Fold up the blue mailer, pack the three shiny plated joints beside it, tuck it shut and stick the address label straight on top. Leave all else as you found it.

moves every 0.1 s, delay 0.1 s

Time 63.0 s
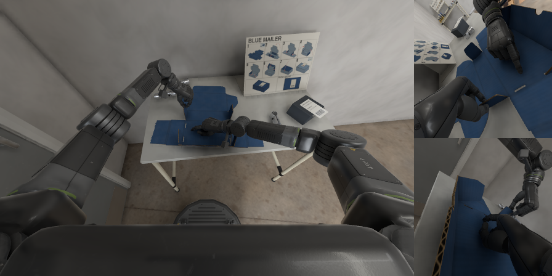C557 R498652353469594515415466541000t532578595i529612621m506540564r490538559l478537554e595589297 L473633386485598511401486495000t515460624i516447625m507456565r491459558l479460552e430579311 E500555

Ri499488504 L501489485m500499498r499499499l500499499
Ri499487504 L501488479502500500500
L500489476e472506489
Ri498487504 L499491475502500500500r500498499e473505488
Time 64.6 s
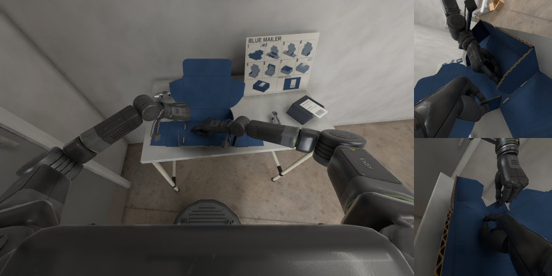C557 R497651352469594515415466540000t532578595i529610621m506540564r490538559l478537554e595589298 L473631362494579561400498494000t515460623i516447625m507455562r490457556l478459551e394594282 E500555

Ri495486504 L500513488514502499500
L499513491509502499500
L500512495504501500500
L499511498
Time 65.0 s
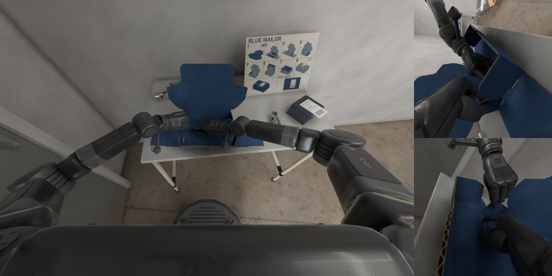C557 R497651352469594515415466540000t532578595i528610621m506540564r490538559l478537554e595589298 L473634358497569572400500496000t515460623i516447625m507455562r490457556l478459551e392598275 E500555

L500510500
L499509502
hold
hold
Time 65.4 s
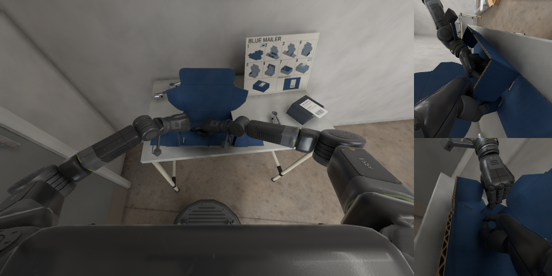C557 R497651353469594515415466540000t532578595i528610621m506540564r490538559l478537554e595589298 L473635358498569573400500496000t516460623i516447625m507455562r490457556l478459551e392599275 E500555

Ri497486504
R505507503 Lt503485495i503516493
R505502503 Lt503481492i504520490
R505494502 Li504521490
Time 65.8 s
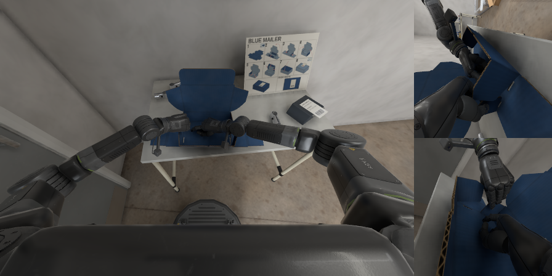C557 R498651353470594515415466540000t532578595i528609621m506540564r490538559l478537554e595589298 L473635358498569572400500496000t515460624i517448625m507455562r490457556l478459551e392599274 E500555

R513481499497501494500
R523468494495502491500i499490503 Lt504480492
R528460491495504490500i501503500
R527460487495504491500i503509498e524471497
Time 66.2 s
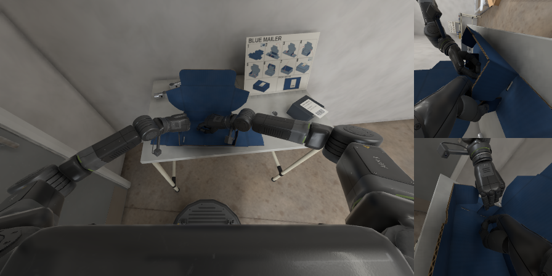C557 R506640350480597511413477544000t532578595i526598625m506540564r490538559l478537554e602581297 L473636358497569572400500496000t515460624i517448625m507455562r490457556l478459551e392599274 E500555

R525463481495505492500i503512496
R524466474495506492500i502507497
R521470467496508493500i501504498
R518475463496509494500
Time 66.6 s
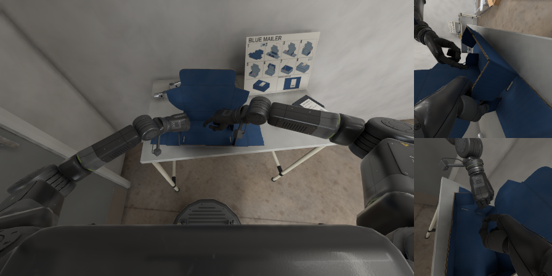C557 R517624338492600506417490555000t532578595i529609621m506540564r490538559l478537554e612572293 L473635358497569572400500496000t515460624i517448625m507455562r490457556l478459551e391599274 E500555

R515481458497510496500
R512489455498510498500
R506501453500510500500
R501512455501509501500
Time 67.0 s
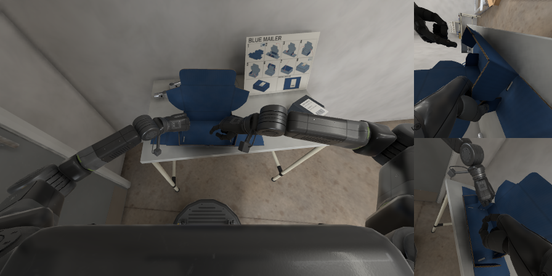C557 R521621322495600505424493565000t532578595i529610621m506540564r490538559l478537554e619572286 L473635358497569572400500496000t515460624i517448625m507455562r490457556l478459551e391599274 E500555

R499526464501507502500
R499536477501505502500e501524484
R499528493e499515492
R499512506e498504500
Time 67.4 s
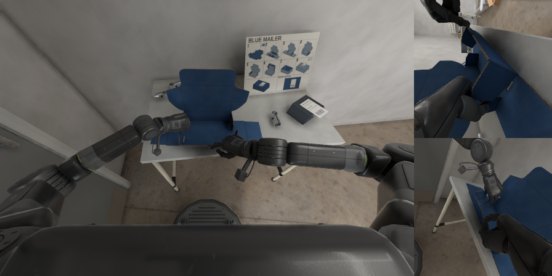C557 R521633311493600507430490570000t532578595i529610621m506540564r490538559l478537554e619581280 L473635358497569572400500496000t515460624i517448625m507455562r490457556l478459551e391599274 E500555

R500502514500500500500e498498504
R500499514e498497504
R500499513e498497504
R499499514e498497505
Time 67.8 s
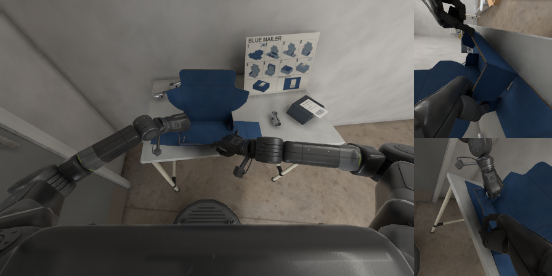C557 R521633317493600507430490570000t532578595i529609621m506540564r490538559l478537554e619580281 L473636358497569572400500496000t515460624i517448625m507455562r490457556l478459551e392599274 E500555

R500500514e498497505
R500500513i499501500
R500499509
hold
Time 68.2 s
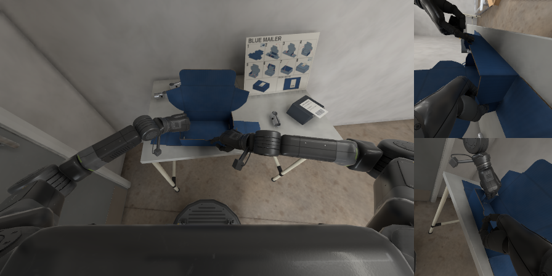C557 R521633322493600507430490570000t532578595i529609622m506540564r490538559l478537554e618579283 L473636358497569572400500496000t515460624i517448625m507455562r490457556l478459551e392599274 E500555

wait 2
Ri500502499
hold
R499500501
hold
Ri500503499
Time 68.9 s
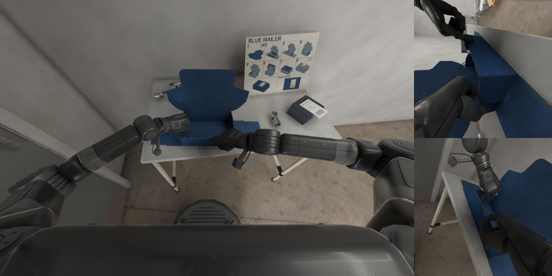C557 R521634322493600507430490570000t532578595i529609621m506540564r490538559l478537554e618579283 L473636358497569572400500496000t515460624i517448625m507455562r490457556l478459551e392599274 E500555

R500500500
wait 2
L498506499505499501500
Ri499501500 L498507498511498502500
L498508497514497503500
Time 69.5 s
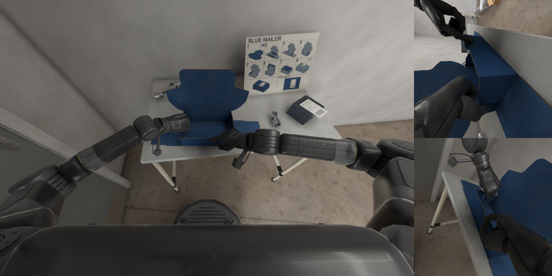C557 R521634322493599507430490570000t532578595i529611621m506540564r490538559l478537554e618579283 L473636358497565576400500496000t515460624i517448625m507455562r490457556l478459551e392601271 E500555

L497509497515497503500
L497510497516498503500
L497510498515498503500
L497509498509498503500
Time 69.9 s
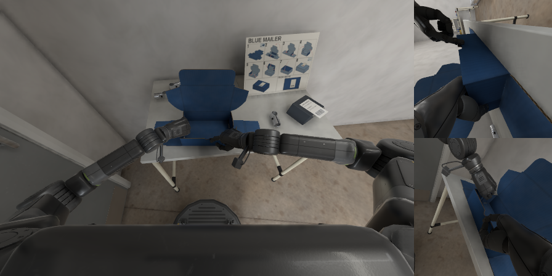C557 R520634322493599507430490570000t532578595i529611621m506540564r490538559l478537554e618579283 L473636358493546588400499493000t514459624i517447625m507455562r490457556l478459551e395610261 E500555

hold
hold
Ri501500500
R499500499
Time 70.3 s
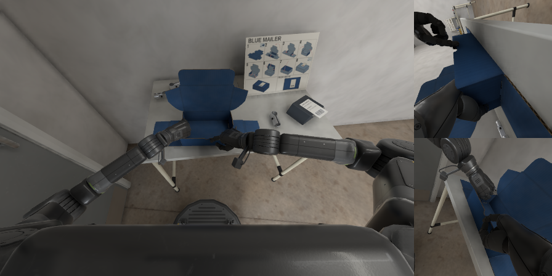C557 R520634322493599507430490570000t532578595i529611621m506540564r490538559l478537554e618579283 L472636358491542591400498491000t515460624i517447625m507455562r490457556l478459551e396611260 E500555

R499499488i500499500
R502497477
R518491479
R536485489499499499500
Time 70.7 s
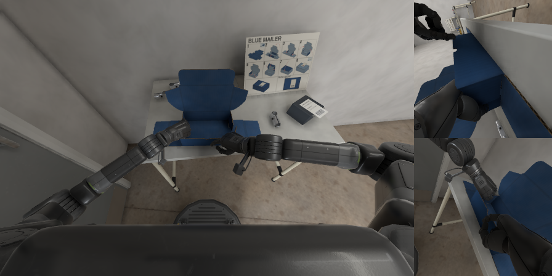C557 R523632315493599507430490570000t532578595i529610621m506540564r490538559l478537554e621579279 L472636357491542591400498491000t515460624i517447625m507455562r490457556l478459551e396611260 E500555

R547482500498497497500
R549482505496494495500
R549484511494491492500
R547486516492489490500
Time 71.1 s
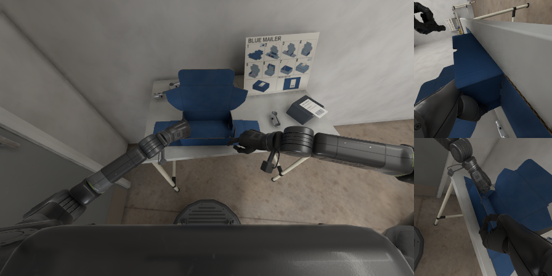C557 R543625316499600502424498565000t532578595i529610621m506540564r490538559l478537554e632564267 L472636358491541591400498491000t515460624i517448625m507455562r490457556l478459551e396611260 E500555

R545488521491488490500
R543491524492487490500
R542494529493487489500
R539497532494487489500e493493518
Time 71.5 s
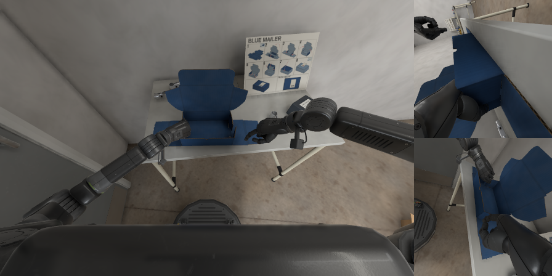C557 R562622326514599493415516551000t532578595i529610621m506540564r490538559l478537554e633559267 L472636358491542591400498491000t515460624i517448625m507455562r490457556l478459551e396611260 E500555

R537501534494487490500
R538503535495487490500 L497508500t506480491
R540506531495489489500
R542508525496490488500
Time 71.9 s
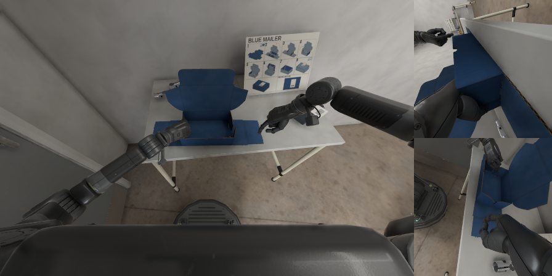C557 R579623339529595489411532534000t532578595i529610621m506540564r490538559l478537554e629558275 L472636357491542591400498491000t515460624i517448625m507455562r490457556l478459551e396611260 E500555

R545511517496492487500
R545513510496493488500
R530509505498496492500
R512503502
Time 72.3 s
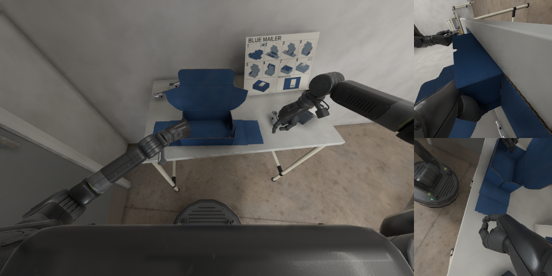C557 R597627344544589487414546523000t532578595i529610621m506540564r490538559l478537554e627559278 L472636357491542591400498491000t515460624i517448625m507455562r490457556l478459551e396611260 E500555

hold
R498499500500500499500
R498499500
hold
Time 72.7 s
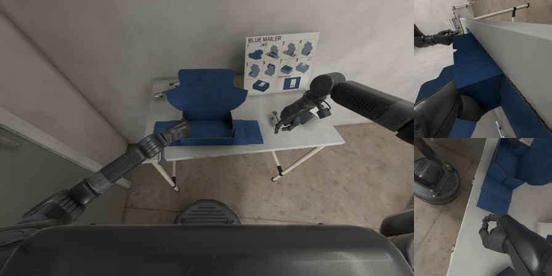C557 R597627344545588488415547523000t532578595i529610621m506540564r490538559l478537554e627559278 L472636357491541591400498491000t515460623i517448625m507455562r490457556l478459551e396611260 E500555

Rt504502500i500505498m500499504
Rt514508497i500516491m500503530r500497513l500500502
Rt520515491i499522486m499540559r498516549l498502527
Rt518520484i498522483m498600541r493569558l489534550
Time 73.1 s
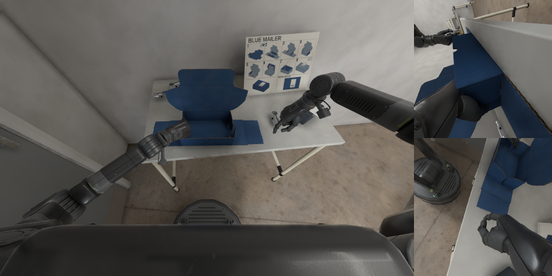C557 R597627344545588488415547523000t551589591i528629610m504560617r489541596l477535573e627559278 L472636357491541591400498491000t515460623i517448625m507455562r490457556l478459551e396611260 E500555

Rt509519481i498514489m499607502r493602525l482580530
Rt502512485i499509491r495582492l485577504
Rt498505493i500506494l492543485
Rt499501500m500506494r500510492l500511492
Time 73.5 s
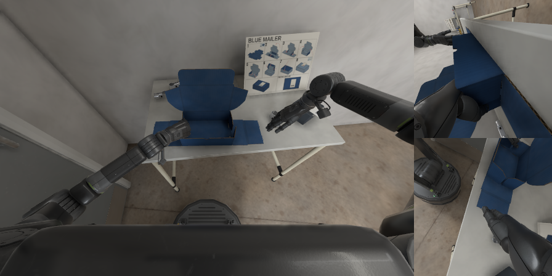C557 R597627344545588488415547523027t556604573i527642599m504651604r483637606l461616592e627559278 L472636357491541591400498491000t515460623i517448625m507455562r490457556l478459551e396611260 E500555

R499501501r500507493l499507493
R502514506500499500500r500506493
R504529512500498499500
R501532510e491510511
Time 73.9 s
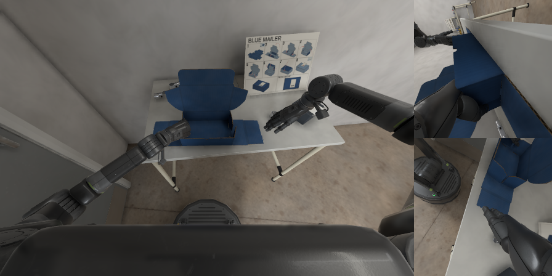C557 R599633346546588488415547522030t556604575i527644597m504654602r483644598l460623586e625561281 L472636358491541591400498491000t515460623i517448625m507455562r490457556l478459551e396611260 E500555

R497524505
R494511501
R491506499m499500499
R489505499
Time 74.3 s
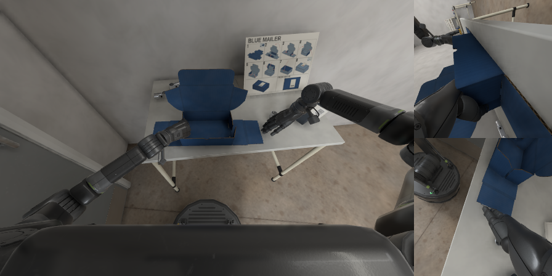C557 R597639348544589490414545522029t556604575i527644597m504652603r483645597l460623585e624563283 L472636358491541591400497491000t515460624i517448625m507455562r490457556l478459551e396611260 E500555

R489503500
R490495499499499499500m500501499
R490486499499499501500m500502498
R491480500500499504500m502504496
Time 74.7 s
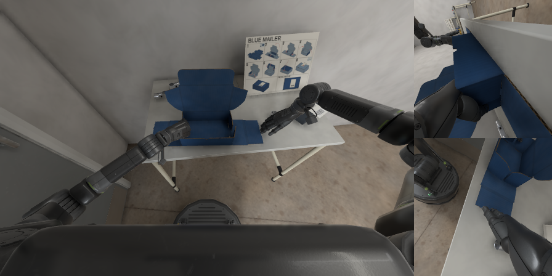C557 R594636347542590489413544523026t556604575i527644597m502646609r483645597l460623585e624562282 L472636357491541591400497491000t515460624i517448625m507455562r490457556l478459551e395611260 E500555

R491478500501499507500m503507494
R489483499502499509500m504508492
R486486499502500509500m504508492
R478484499501499507500m504510490
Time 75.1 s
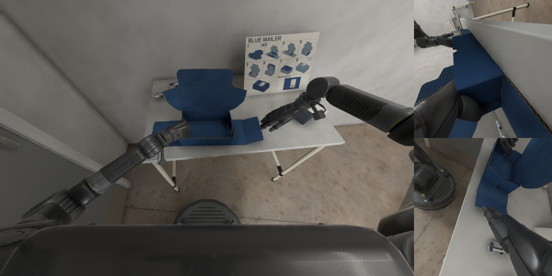C557 R591630347533594492409534524026t556604575i527644597m502645610r483645597l460623585e626561279 L472636357491541591400497491000t515460624i517448625m507455562r490457556l478459551e395611260 E500555

R471478499500499503500m505511489
R465474500499499497500m504509489e493489513
R462472500498499493500m503508489
R455470500497499489500m503508489
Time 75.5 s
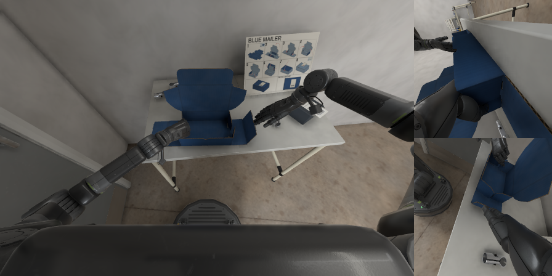C557 R577619347537593491410538523031t556604575i527644596m505654602r483645597l460623585e623557283 L472636357491541591400498492000t515460623i517448625m507455562r490457556l478459551e395611260 E500555

R450470500497499488500m502507490
R446478500498499491500m501506491
R445489500499500496500m499501497e471493529
R451502499m498495507
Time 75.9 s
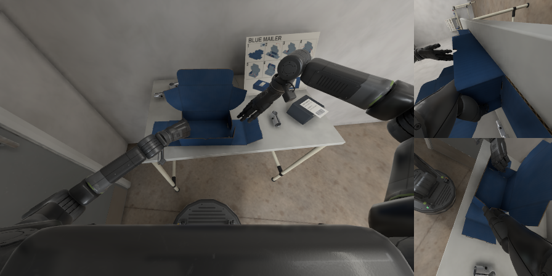C557 R556612347546588489415548522033t556604575i527644597m506659594r483645597l460623585e613554296 L472636357491541591400498491000t515460623i517448625m506455562r490457556l478459551e396611260 E500555

R463507499m498494509
R495504500
R529495501500500501500m499497503
R551494501501500503500 L499508500500499501500
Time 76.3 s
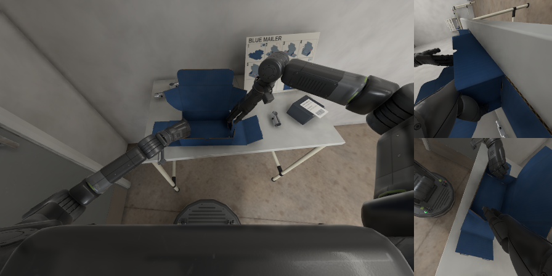C557 R558613347546588489415547522030t556604575i527644597m504653602r483645597l460623585e611554298 L472636357491541591400498491000t515460623i517448625m506455562r490457556l478459551e396611260 E500555

R555498499501500504500
R549505494502503507500e532501465
R541509489504506511500
R529511483505508513500
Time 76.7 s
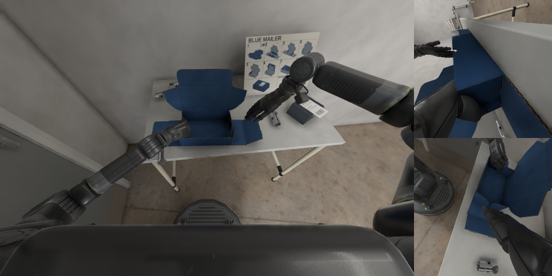C557 R576615344534594491411535528030t556604575i527644597m504653602r483645597l460623585e624555284 L472636357491541591400498491000t515460623i517448625m506455562r490457556l478459551e396611260 E500555

R519510480505510513500
R510508478505511513500
R506508478506511514500
R504508478506511514500
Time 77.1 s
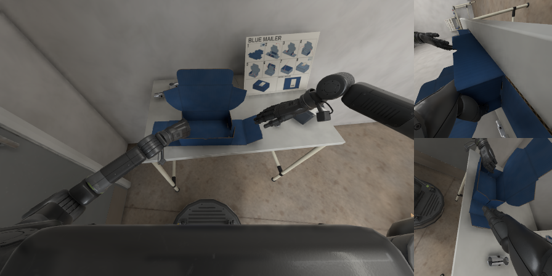C557 R580619336517598494411518542030t556604575i527644597m504653602r483645597l460623585e633557266 L472636357491541591400498491000t515460623i517448625m506455562r490457556l478459551e396611260 E500555

R503508478505511513500
R502505485503507509500
hold
hold
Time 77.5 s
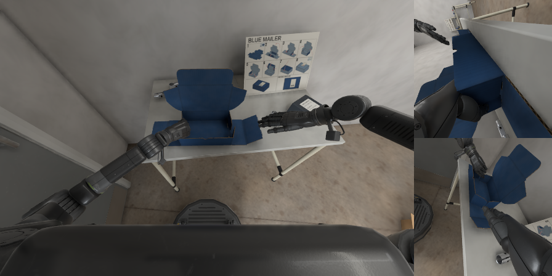C557 R580621330503600498414504551030t556604575i527644597m504653602r483645597l460623585e637556255 L472636358491541591400497491000t515460623i517448625m506455562r490457556l478459551e396611260 E500555

hold
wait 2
R499499501
R499499502
hold
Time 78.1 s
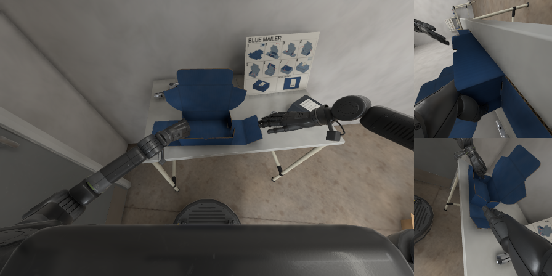C557 R580621330503600498414504551030t556604575i527644597m504653602r483645597l460623585e637556255 L472636358491541591400498491000t515460623i517448625m506455562r490457556l478459551e396611260 E500555

hold
hold
R515503514498494495500
R530507527496488491500
R537510534495485489500
